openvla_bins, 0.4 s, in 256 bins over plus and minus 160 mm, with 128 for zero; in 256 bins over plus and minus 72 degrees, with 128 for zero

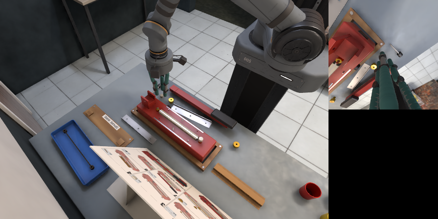R -12 -80 837, 4 60 80, -73 -53 43, 27. Base. Camera 665, -3 -59 -80

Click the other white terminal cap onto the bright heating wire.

129 136 138 128 128 128 53 128 128 128
